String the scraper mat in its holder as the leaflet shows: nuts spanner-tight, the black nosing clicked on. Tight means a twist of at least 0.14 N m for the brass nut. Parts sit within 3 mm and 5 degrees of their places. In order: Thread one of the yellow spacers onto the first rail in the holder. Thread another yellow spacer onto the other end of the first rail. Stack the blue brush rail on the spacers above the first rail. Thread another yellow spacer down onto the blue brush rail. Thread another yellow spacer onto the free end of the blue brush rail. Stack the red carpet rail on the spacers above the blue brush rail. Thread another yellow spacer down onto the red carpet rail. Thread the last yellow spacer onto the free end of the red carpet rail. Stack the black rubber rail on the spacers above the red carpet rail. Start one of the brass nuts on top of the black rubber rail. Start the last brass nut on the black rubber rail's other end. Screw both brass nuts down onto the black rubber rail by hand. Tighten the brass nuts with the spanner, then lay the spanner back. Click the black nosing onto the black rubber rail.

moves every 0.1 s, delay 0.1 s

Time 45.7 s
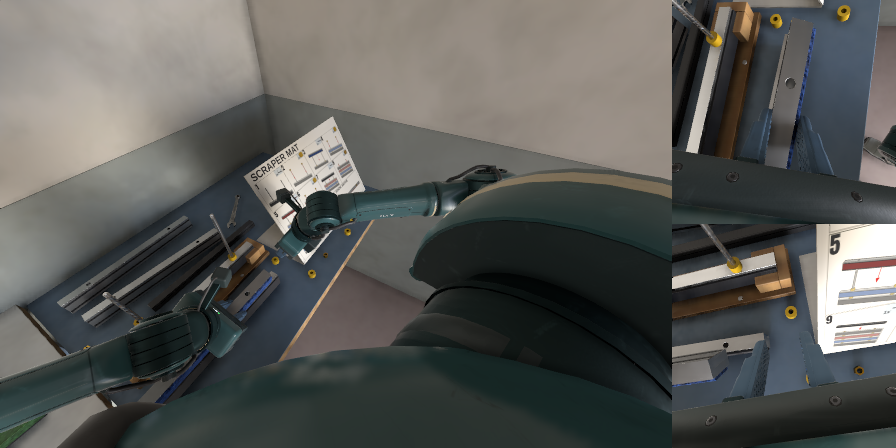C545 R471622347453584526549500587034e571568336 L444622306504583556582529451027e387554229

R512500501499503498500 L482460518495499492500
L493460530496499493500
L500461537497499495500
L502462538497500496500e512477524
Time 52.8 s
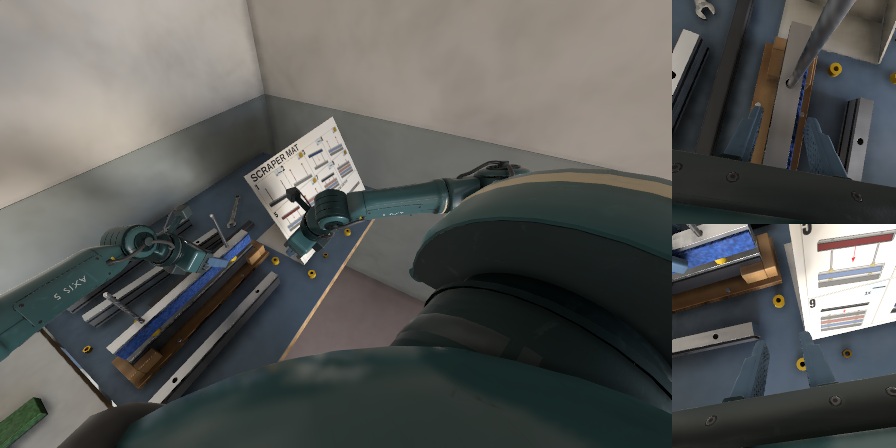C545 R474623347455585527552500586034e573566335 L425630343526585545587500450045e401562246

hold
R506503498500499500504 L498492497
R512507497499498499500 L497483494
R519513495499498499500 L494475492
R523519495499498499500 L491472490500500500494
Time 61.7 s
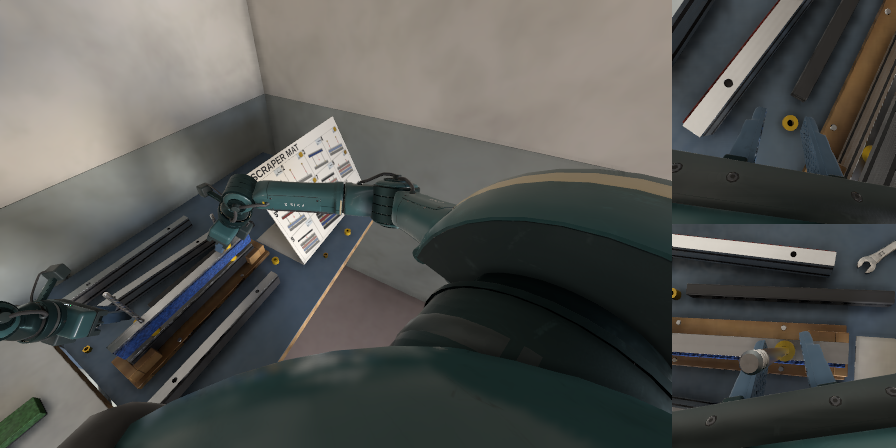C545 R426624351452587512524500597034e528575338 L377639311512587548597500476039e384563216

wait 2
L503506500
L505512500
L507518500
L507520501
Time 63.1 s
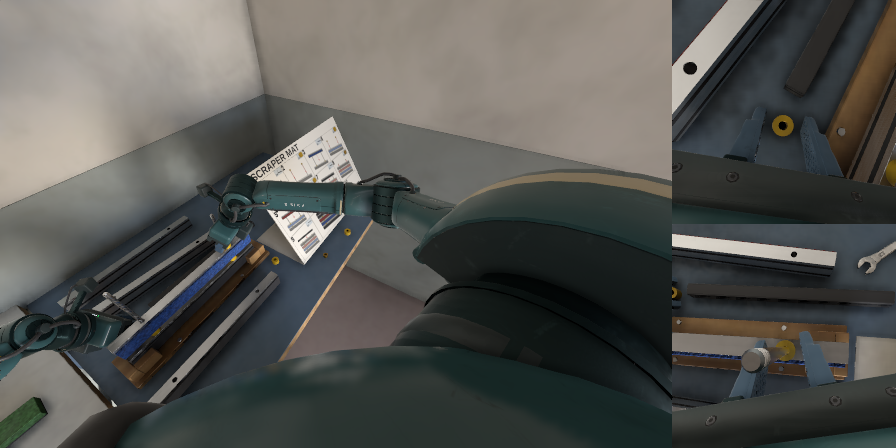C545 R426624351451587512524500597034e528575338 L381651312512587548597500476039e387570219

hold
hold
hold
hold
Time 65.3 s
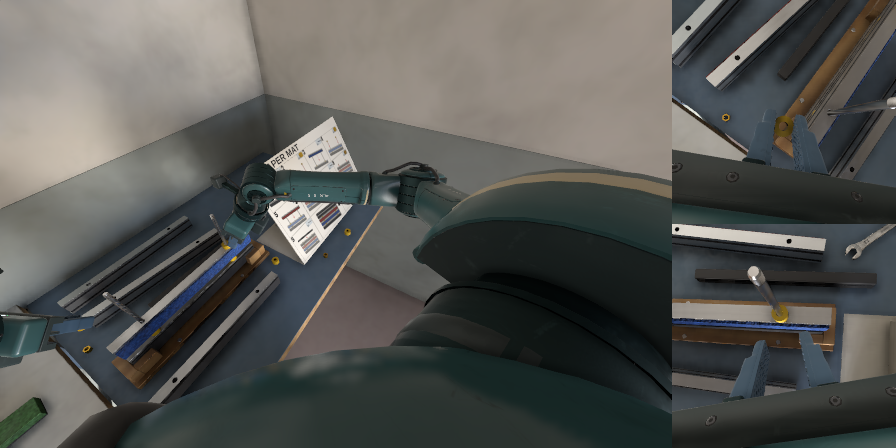C545 R438616349452587512524500597034e539571341 L385612295503587550600500493019e377546194

L532461493500495500500
L531465501499495500500
R500500500 L523479510e499489517
L512492514500498499500e499493518
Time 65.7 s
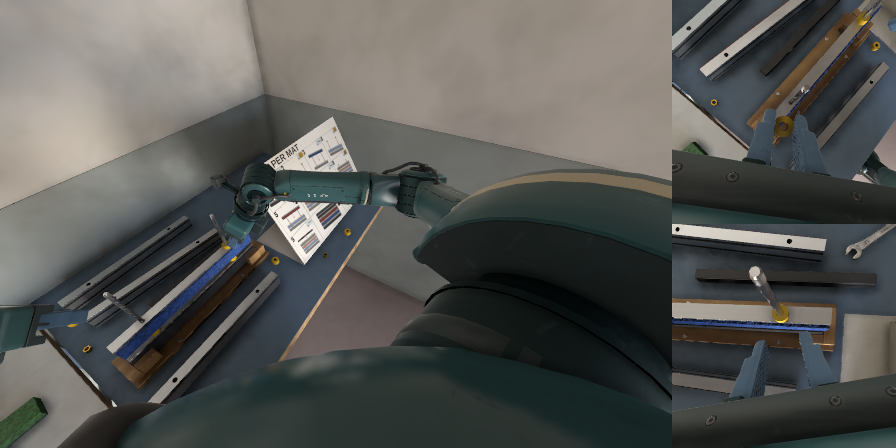C545 R437616349452587512524500597034e539571341 L398595291499587550600501501019e377540192

L505499510
hold
hold
hold
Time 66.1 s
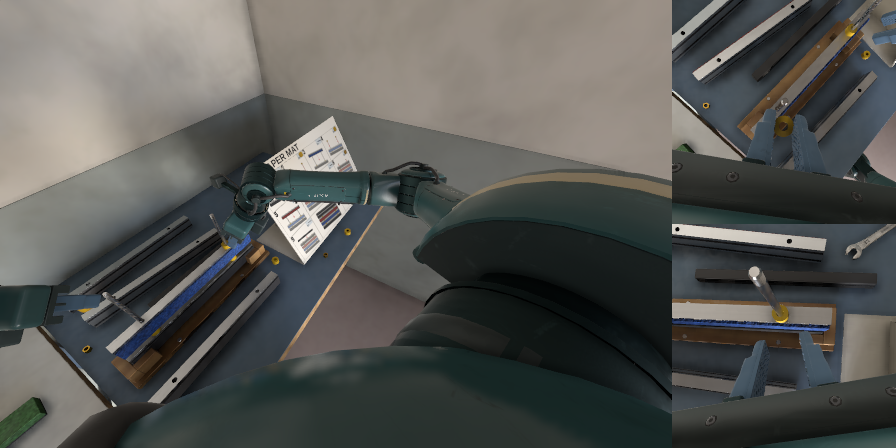C545 R437616349452587512524500597034e539571341 L401593295499587550600500503019e377538197

L499502508
L499503515
L500504517
L500505514
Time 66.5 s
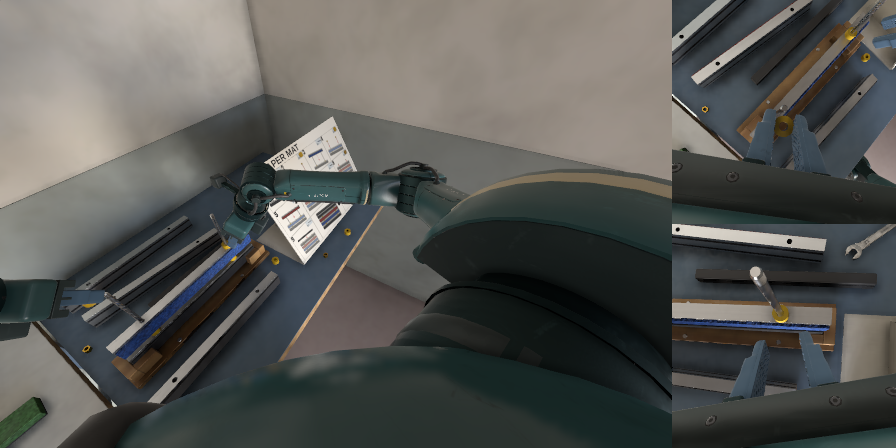C545 R437616349452587512524500597034e539571341 L401594298499587550600500503019e377539200

L500507509
L500508504
L500508501
L500507500
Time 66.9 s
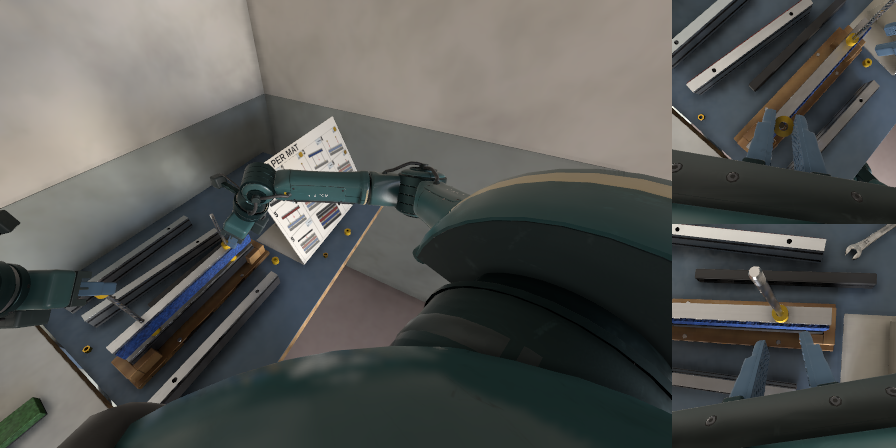C545 R437616349452587512524500597034e539571341 L401597302499587550600500503019e377541204

L500504500
hold
hold
L500512500500501501500
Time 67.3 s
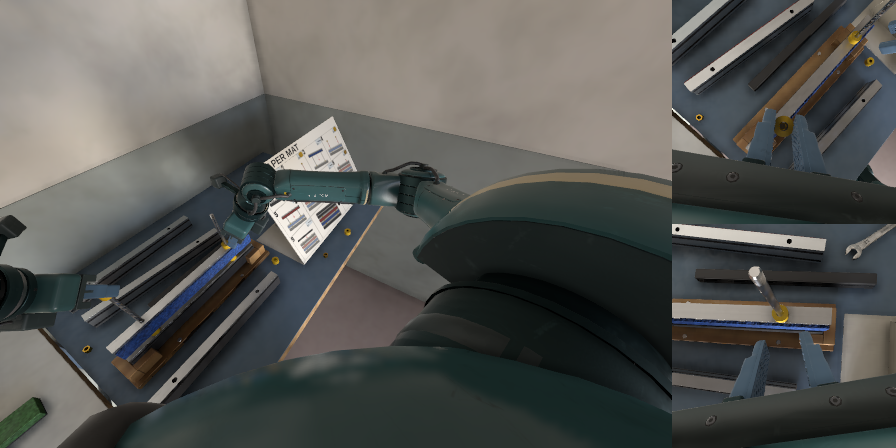C545 R437616349452587512524500597034e539571341 L401598302499587550600500503019e377541204

L500524500
L499533499
L499533500
L499534500
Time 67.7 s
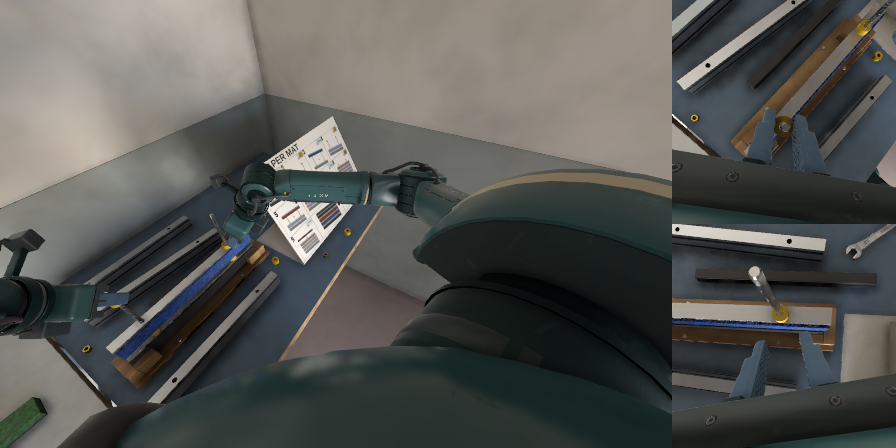C545 R437616349452587512524500597034e539571341 L401609302499587550600500502019e378547205

L499533500e502512503
L500528500
L500522500
L499515500
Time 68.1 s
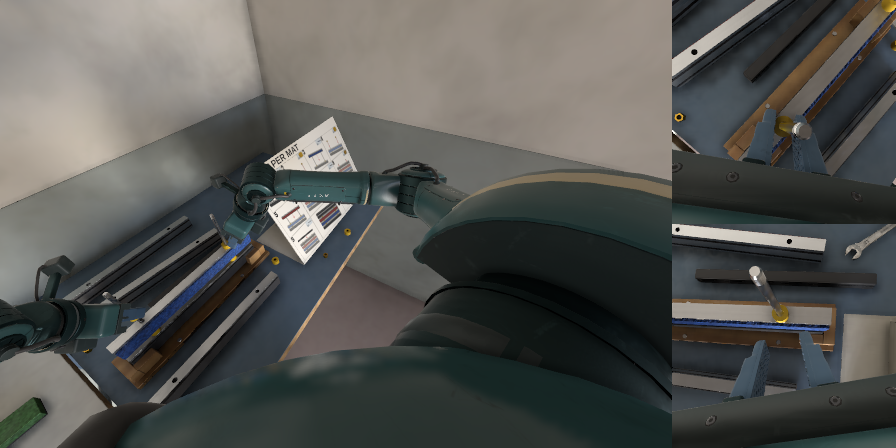C545 R437616349452587512524500597034e539571341 L401622302499587550600500501019e379552206

L499510499500499500515
hold
hold
hold
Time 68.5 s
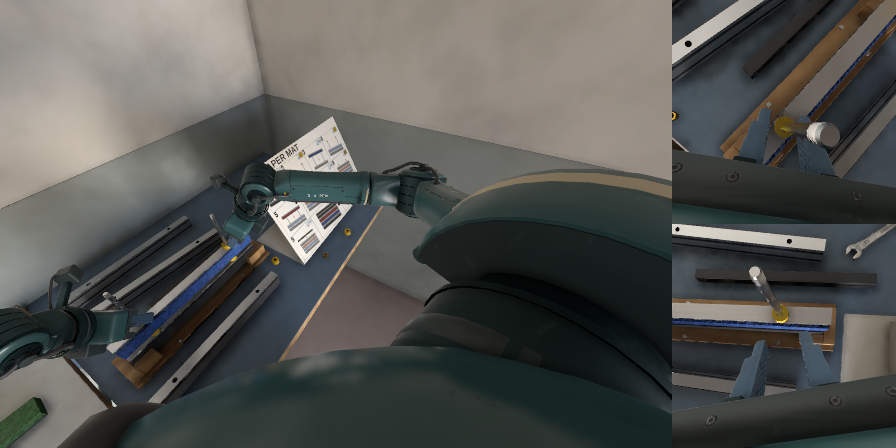C545 R437616349452587512524500597034e539571341 L401625302499586550600500502034e379554206

hold
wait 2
R508501500500502500500 L500496493
R517503499500505500500 L500491484500500500512
R529505499500508501500 L497483475500496500500
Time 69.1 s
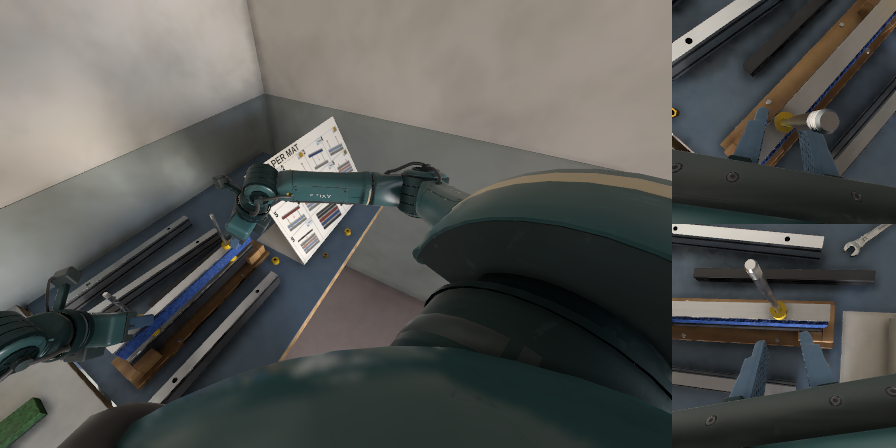C545 R440616348452587513526500597034e541571341 L401624300499587550600500502034e379553205

R538506499500509501500 L494478470500490500500
R545508499500510501500 L487476469500480500500
R547509498501511501500 L481477470499471500500
R545508498501510501500 L476478470499468499500e500491481
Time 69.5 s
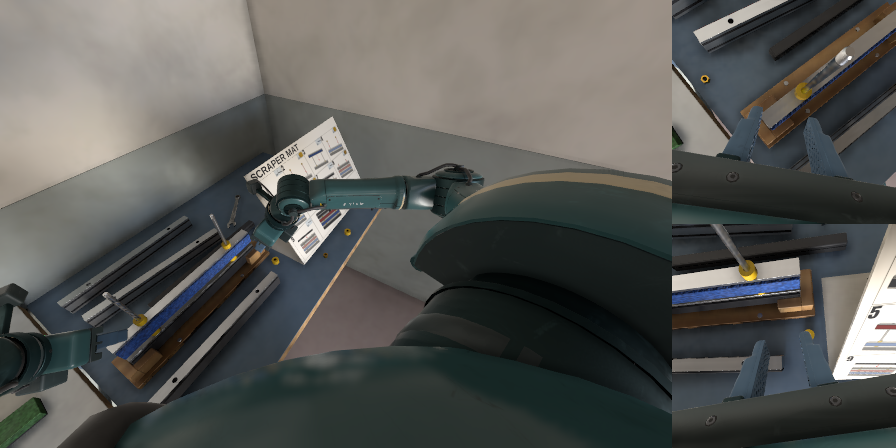C545 R459620348453586521541500591034e560570339 L395613286485586548595500530046e378549191

R540507498500509500500 L474478470500467499500e500489482
R530506499500507500500 L472475467500468500500
R520504500500505500500 L470473463499469500500
R510502500 L469472461499471500500
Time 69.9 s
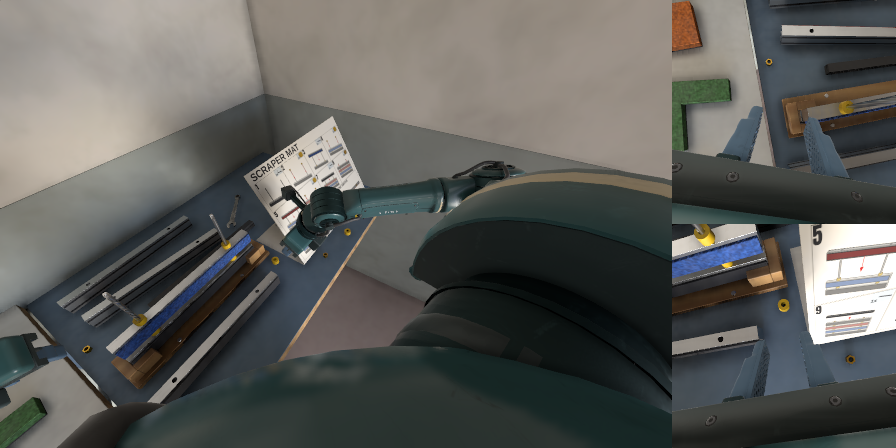C545 R472622347455585526550500586034e571567336 L385604274467586538575500566046e378546184

L469472461500473500500
L468473462500475500500
L467474463499476499500
L466476465499476499500
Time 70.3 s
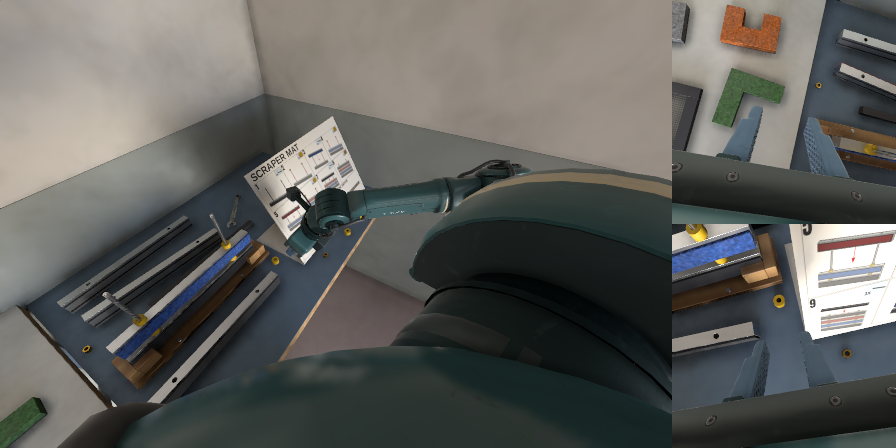C545 R474622347455585527551500586034e573566336 L369590255454587519539500592046e381541170

L467480468500477500500
L474485475500482500500e503493490
L482491484500488500500
L491496493500494501500
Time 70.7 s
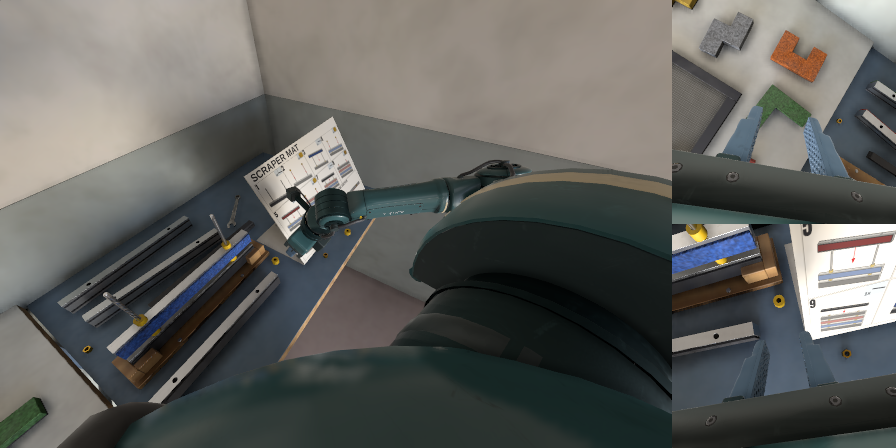C545 R474623348455585527551500586034e573566336 L358584244451587507512500599046e383539165

L497499498
L500500500499500500500
hold
L500500500500500500500
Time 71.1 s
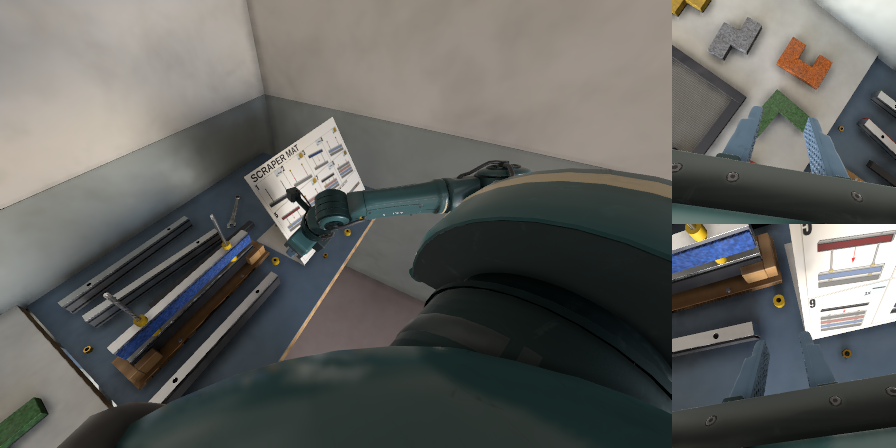C545 R474623347455585527551500586034e573566335 L357584243450587505511500599046e383539165

L500500500
B501496497
B503490493
B506484488
R501501501 B508478484
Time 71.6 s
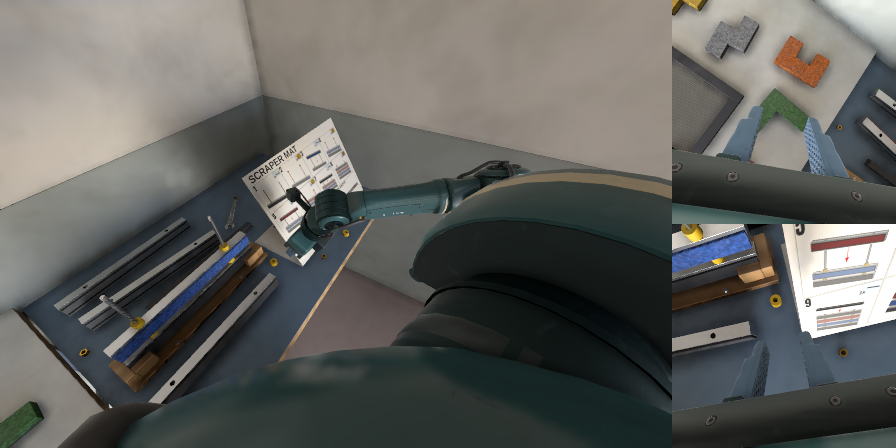C545 R474623348455585527551500586034e574566336 L357584244450586505511500599046e383539167

B510473481
B511469478
B511467476
B511465474
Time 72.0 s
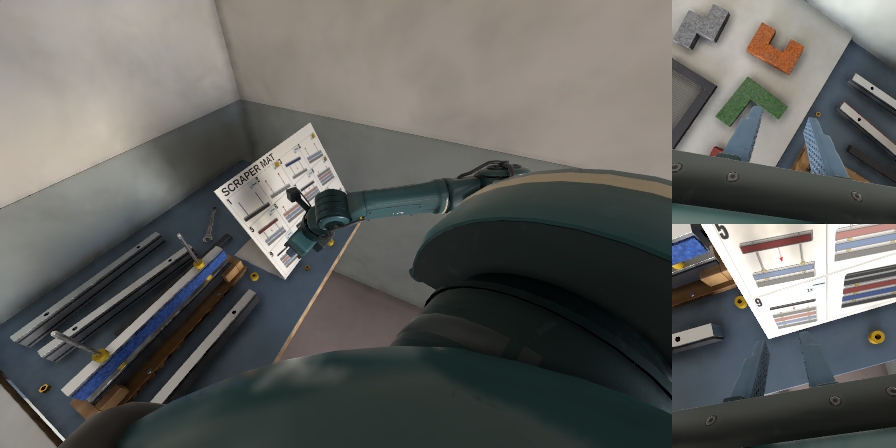C545 R474623347455585527551500586034e573566336 L357584243450586505511500599046e383539165

B512465474
B512467476
B510470478
B509473481
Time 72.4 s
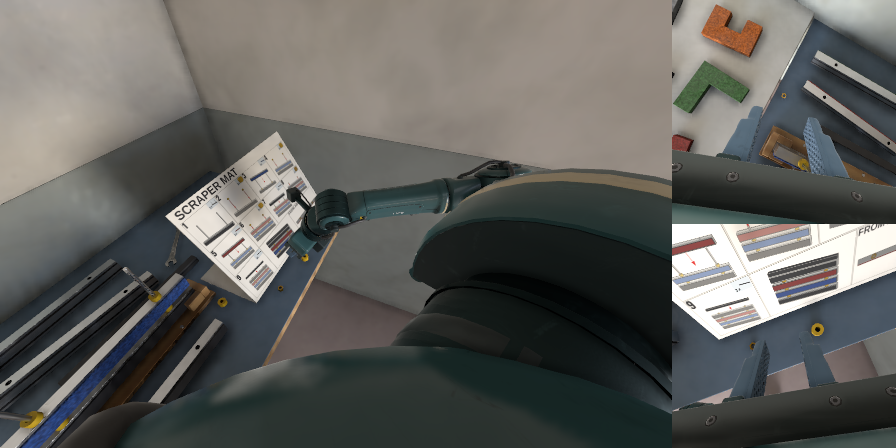C545 R474623347455585527551500586034e575566336 L357584243450586505511500599046e383539167

B507478484
B506484488
B503491493
B502496497
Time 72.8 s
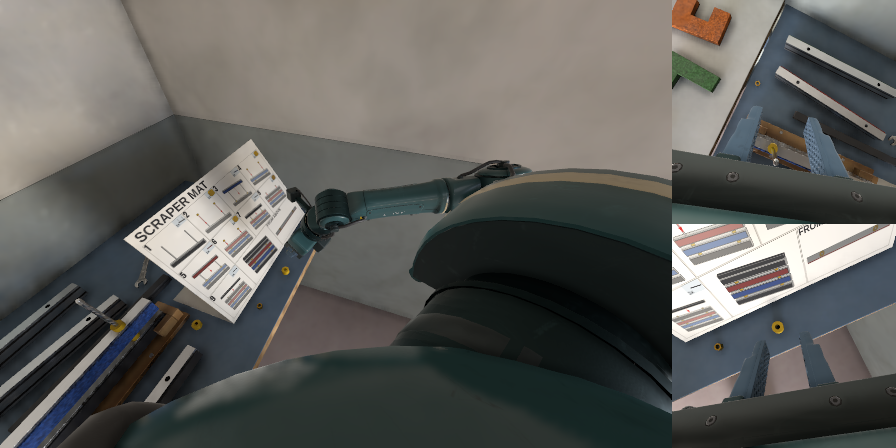C545 R474623347455585527551500586034e573566335 L357584243450586505511500599046e382539165

B503496496
B507490491
B511482485
B515475480
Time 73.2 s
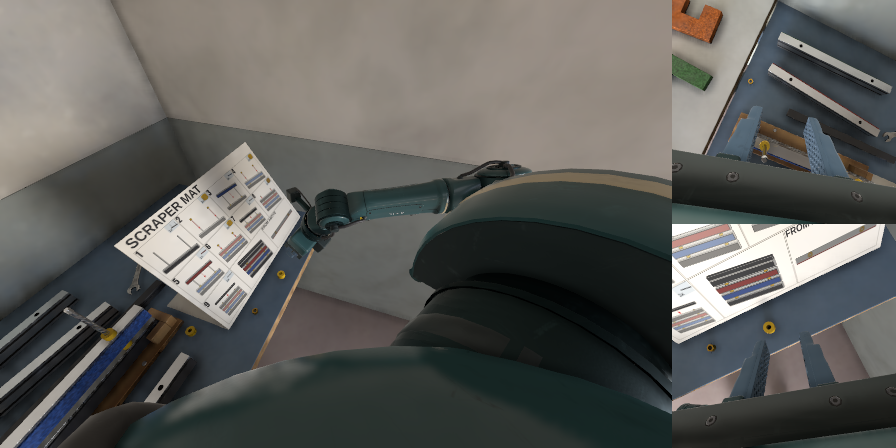C545 R474623348455585527551500586034e573566336 L357584244450587505511500599046e383539166

B518470476
B520467473
B521465471
B521466472
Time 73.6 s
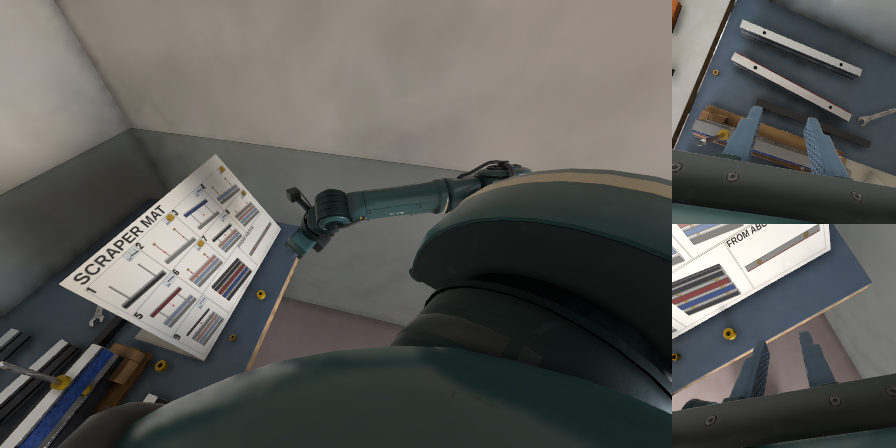C545 R474623347455585527551500586034e573566336 L357584243450586505511500599046e383539165

B519468474
B517471476
B515476479
B512482485
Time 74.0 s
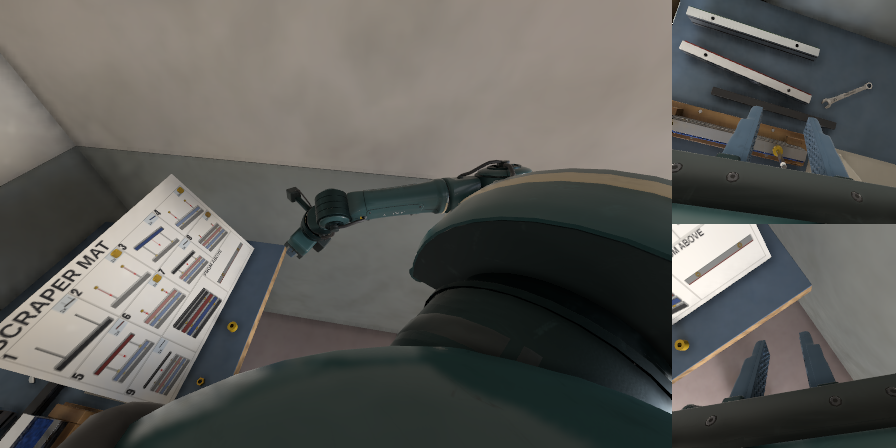C545 R474623347455585527551500586034e574566336 L357584243450586505511500599046e382539167

B507489491
B502495496
hold
hold
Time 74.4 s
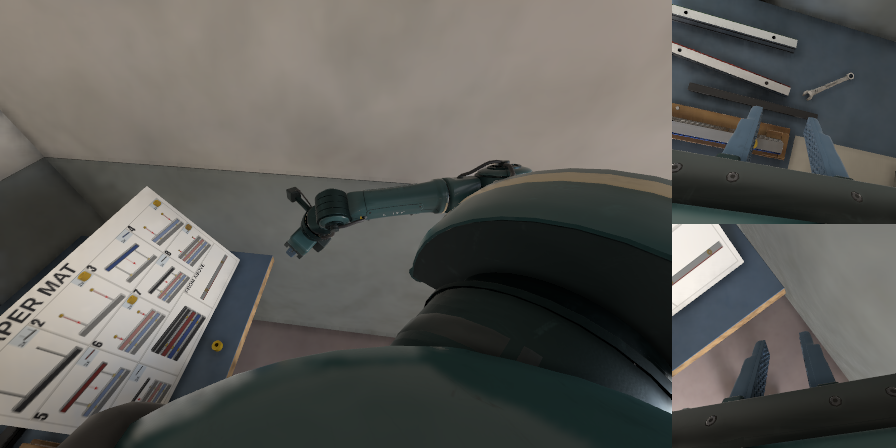C545 R474623347455585527551500586034e573566335 L357584243450586505510500599046e383539165

hold
hold
hold
hold
L496503495500495500500
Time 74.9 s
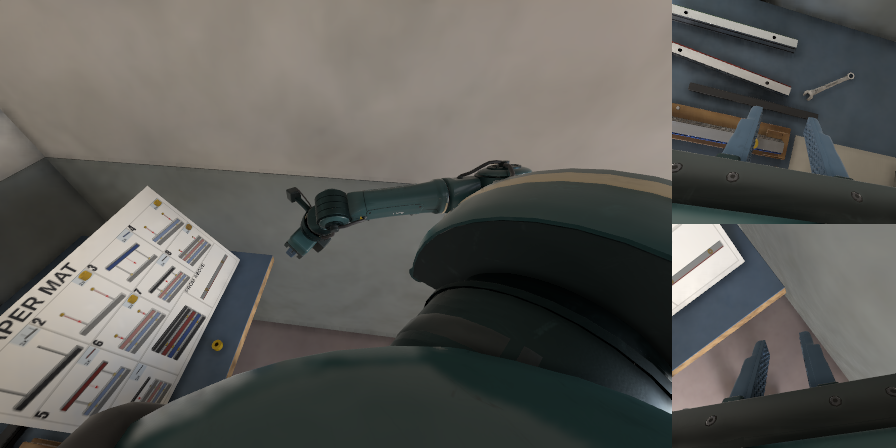C545 R474623347455585527551500586034e573566335 L357584243450586505511500599046e383539165

L490507490500488500500
L482514482500481500500
L475521475500476500500
L471526470500474500500
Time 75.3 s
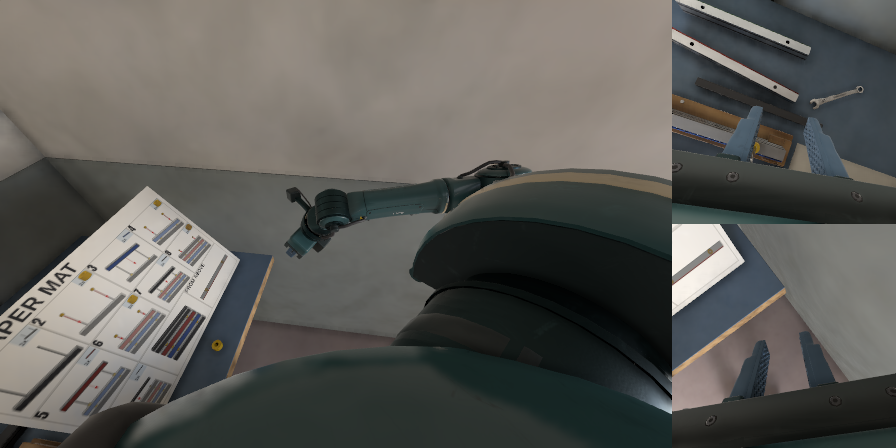C545 R474623347455585527551500586034e573566335 L352588238450586495490500599046e383540165

L470529469500475500500
L471531469500476500500
L473532468500477500500
L475532467500477500500
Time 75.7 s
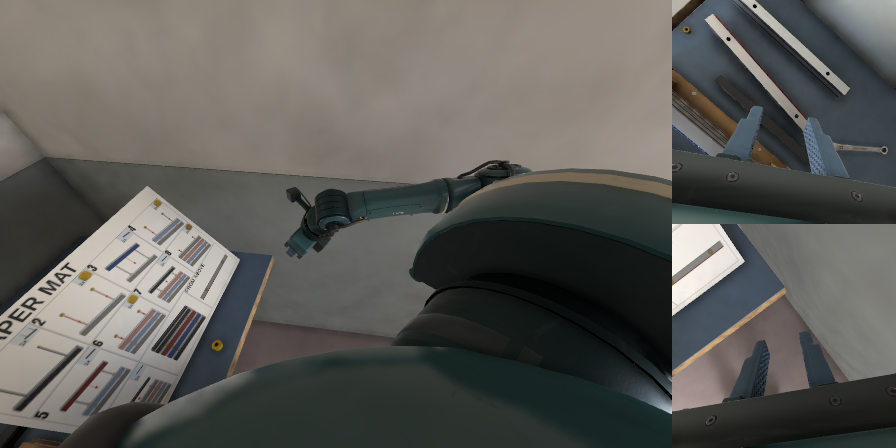C545 R474623347455585527551500586034e573566335 L339601224456587477454500589046e383543165

L476531466500476500500
L477530464500474500500
L479529463501473500500
L481529463500473500500e497507510
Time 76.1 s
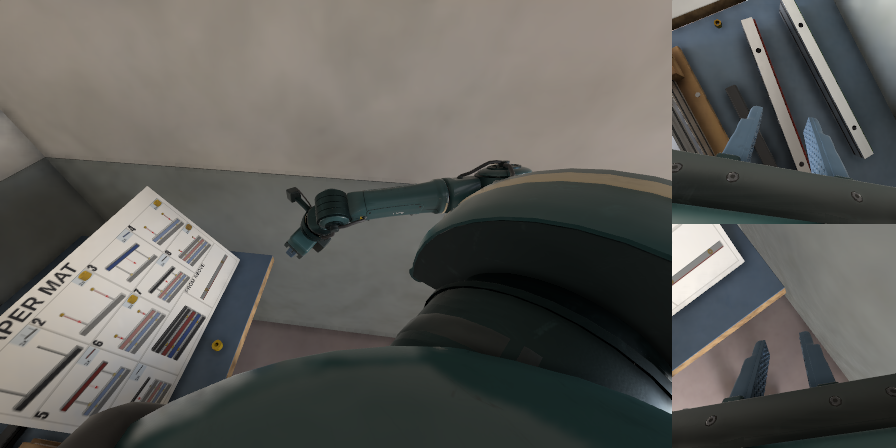C545 R474623347455585527551500586034e573566335 L330613211465587464428500569046e383546166

L482530464500473500500e496508514
L484532468500475500500
L487532472500479500500
L492527482500487501500
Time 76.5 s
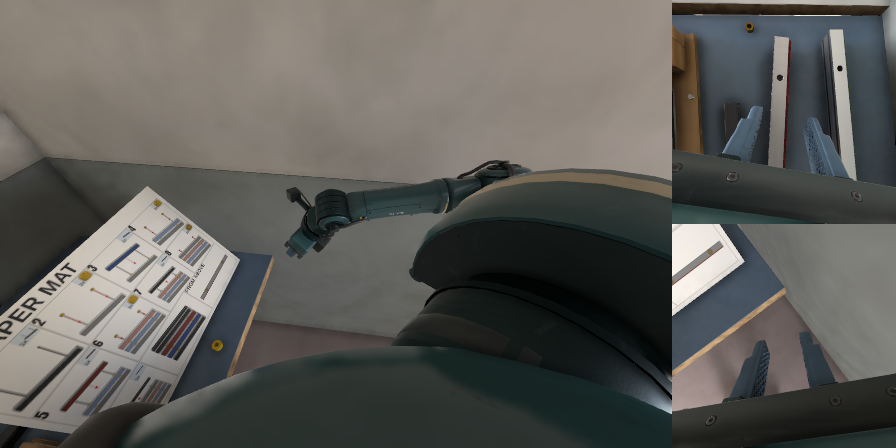C545 R474623347455585527551500586034e573566335 L322627195483587453406500535046e381550172

L496519491500494501500
L499510497
hold
L500500500500500500500
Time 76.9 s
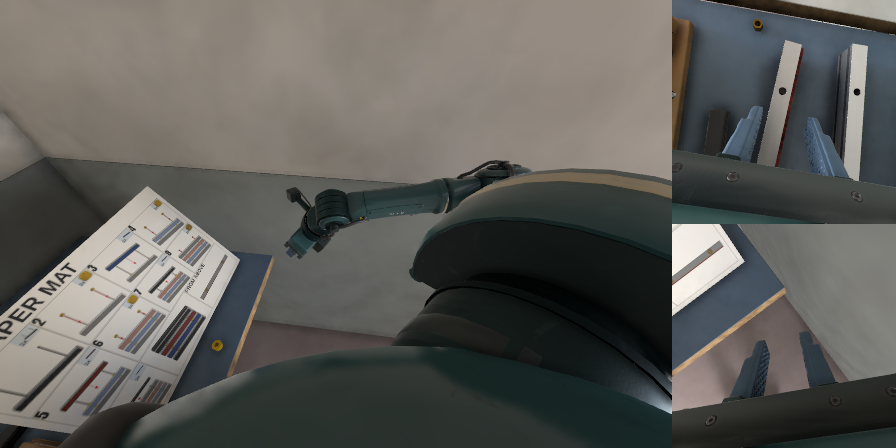C545 R474623347455585527551500586034e573566335 L320635190488586451403500523046e381555176

L500499500
L500500501
L501506499500501500500
L501512498500502500500
L501517498500502500500
